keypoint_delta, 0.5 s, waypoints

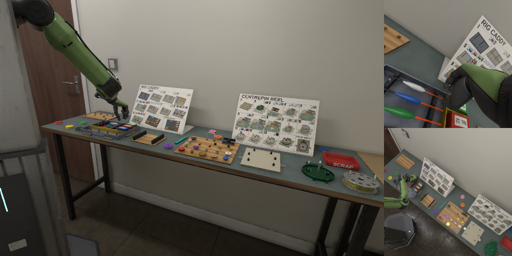R -445 382 1285, 7 100 1, 52 -5 85, 25, tips 15 27 125, 24 67 126, 6 67 125, -10 40 66. Base. Camera 455, 1 32 95, 100 -3 0

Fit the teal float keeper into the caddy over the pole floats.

R577490505481501520525497483t500500500i500500500m500500500r500500500 B500500500
